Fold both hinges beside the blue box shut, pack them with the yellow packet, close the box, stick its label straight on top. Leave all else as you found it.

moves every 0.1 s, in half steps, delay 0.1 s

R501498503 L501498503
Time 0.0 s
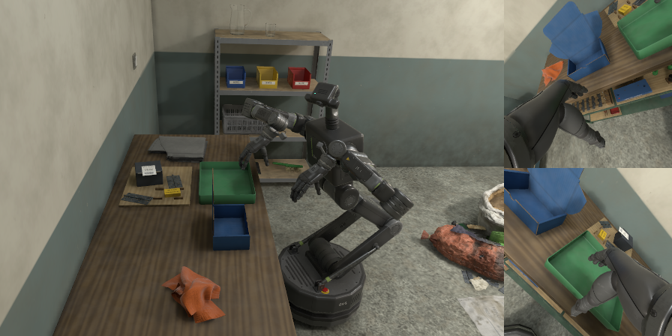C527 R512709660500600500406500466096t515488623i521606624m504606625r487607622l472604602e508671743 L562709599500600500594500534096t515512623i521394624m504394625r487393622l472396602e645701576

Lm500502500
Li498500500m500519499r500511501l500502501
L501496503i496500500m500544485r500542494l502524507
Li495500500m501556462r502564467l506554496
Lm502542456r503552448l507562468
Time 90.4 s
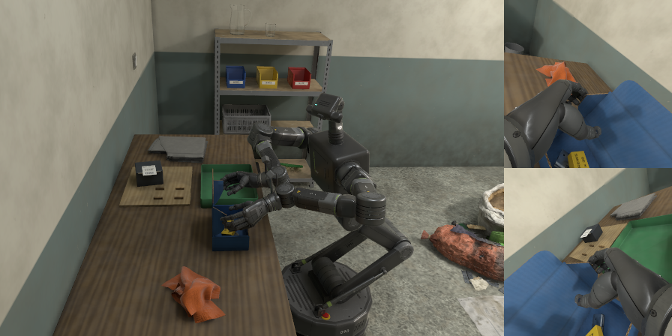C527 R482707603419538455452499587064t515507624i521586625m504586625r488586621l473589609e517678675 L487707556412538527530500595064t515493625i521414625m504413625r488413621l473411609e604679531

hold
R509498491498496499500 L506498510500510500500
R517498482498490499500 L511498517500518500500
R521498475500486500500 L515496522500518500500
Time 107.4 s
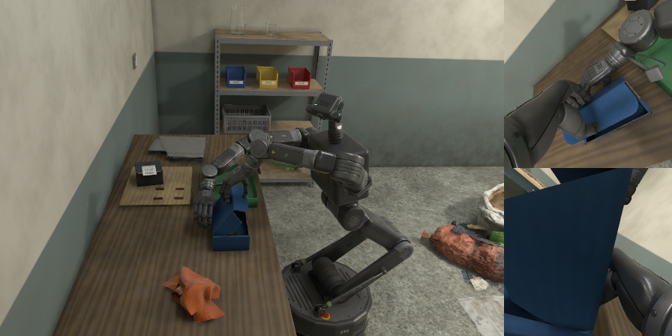C527 R467734577500587450499450413048t515515624i521578625m504579625r488579622l472580609e511688681 L493703579508600501599492510048t515484625i521421625m504421625r488421622l473419610e586652548

Rt501500500 L523530504497500526500
L519528503497500530500
L516528504497500535500t501495499i500501500e538536468
Rt502501500 L511528504497502535500t501489499i500504500m500502500
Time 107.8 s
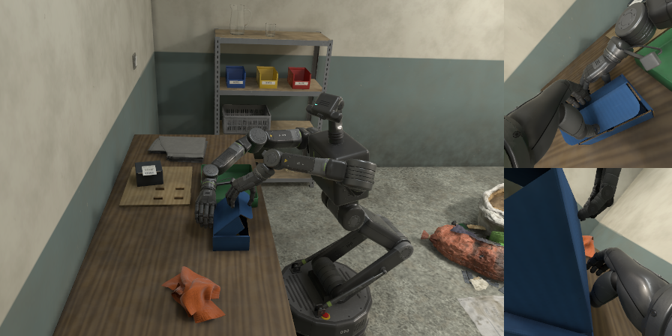C527 R468733577500587450500450413049t514515624i521578625m504579625r488579622l472580609e511688682 L498709579490599498599510510051t514487625i521421625m504421625r488421622l473419610e595656542

R504498502500502500500 L501526503498502529500t501488499i500505500
L487520502497500521500t501492499i500503500r500505500l500505500
L478520502
Rt503500500 L475520500r500505500
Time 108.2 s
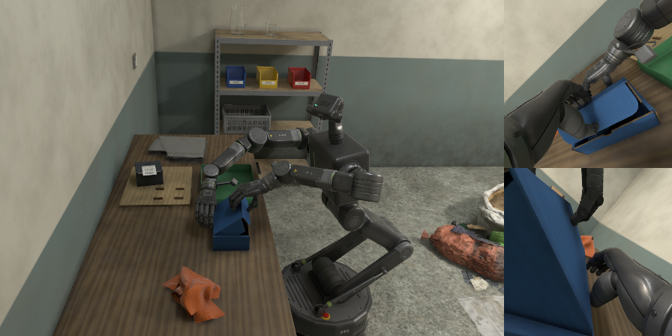C527 R468733577500587450499450413048t514515624i521578625m504579625r488579622l472580609e511688682 L498714579469595497595531509046t514484624i521424625m504423625r488422622l473420610e600663538

L478518499500500496500t502494500
L485516498501500494500t502497500i499500500m500499500
L496516500500498491500t502498500i500499500
Rt502500501 L504518500501498489500t502499500
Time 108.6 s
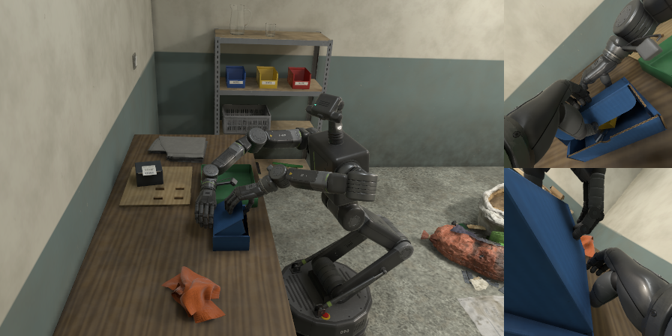C527 R468733577500587450499450413048t515516624i521578625m504579625r488579622l472580609e511688682 L494718579470596498595530509045t514483624i521424625m504423625r488426622l473424610e595663539

L508518502501500487500i500499500
L509520500501500487500t502497500i500499500r499500500
L506516501t501495500
L502510501501498494500t500490499i500502500m500502500r500501500
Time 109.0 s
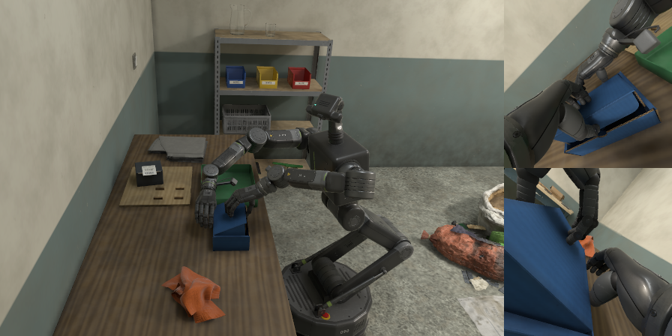C527 R468733577500586450499450414049t515515625i521578625m504579625r488579622l472580609e511688682 L495721579477597498597523509052t515488624i521423625m504420624r487425622l473424610e595662539

Lt500488499
hold
Rt502501500
Rt502501499 Lt501489499
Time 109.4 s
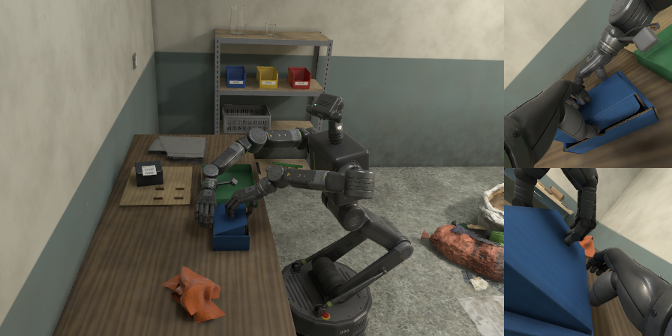C527 R468733577500586450499450414048t515515625i521578625m504579625r488579622l472580609e511688682 L496721579477597498597523509052t515488624i521423625m504420624r487425622l473424610e594662539

hold
L506508501501502494500t501492500i500501501m500501501r500499500l499499500
Rt501499500 L515510502501504489500t500499500i500495501m500497501r500493500l499493501
L519510503502504485500t500506500i500491500m500493501r500488500l500487499
